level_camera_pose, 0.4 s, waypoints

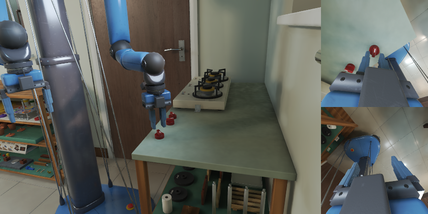R -403 209 638, 0 100 0, -73 0 -68, 94. L -31 330 772, 0 100 0, -94 0 -34, 28. Base. Camera 384, -2 32 95, 100 7 0
R399552410500600500427500432094 L492582443500600500406500466028 B500500500

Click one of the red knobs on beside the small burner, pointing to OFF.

L492589443500600500405500468028
